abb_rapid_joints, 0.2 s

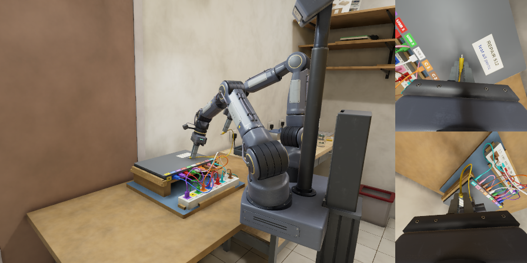R joints -60 12 -67 110 7 49 130, 438 -220 270, 27 21 -94, -62 78 0, 10. L joints -45 66 -19 63 -16 63 91, 548 -76 135, 17 19 -97, 75 -66 0, 10. Torso joints 586. Base. Camera -185 984 543, 54 -81 -21, -83 -56 2
T_ROB_R: MoveAbsJ [-60.0,12.0,-66.6,109.5,6.7,49.4,130.5], vmax, fine, tool0;
T_ROB_R: g_MoveTo 9.5;
T_ROB_L: MoveAbsJ [-45.2,66.3,-18.9,63.2,-15.6,62.8,91.3], vmax, fine, tool0;
T_ROB_L: g_MoveTo 9.5;
Set_torso [585.7];
Set_base [0.0,0.0,0.0];

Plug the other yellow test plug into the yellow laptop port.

T_ROB_R: MoveAbsJ [-62.9,10.2,-65.0,111.7,2.6,46.9,126.3], vmax, fine, tool0;
T_ROB_R: g_MoveTo 0.0;
T_ROB_L: MoveAbsJ [-45.1,66.0,-18.8,63.3,-15.8,62.8,90.8], vmax, fine, tool0;
T_ROB_L: g_MoveTo 0.0;
Set_base [-0.1,0.0,0.0];
